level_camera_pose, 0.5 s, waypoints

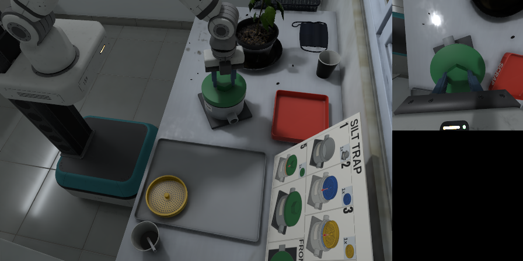R 26 692 626, -1 100 0, 100 1 7, 45. Base. Camera 819, -7 84 54, 100 9 0
R506673407499600500600501507045 B500500500

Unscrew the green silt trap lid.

R507673407499600500593501536035
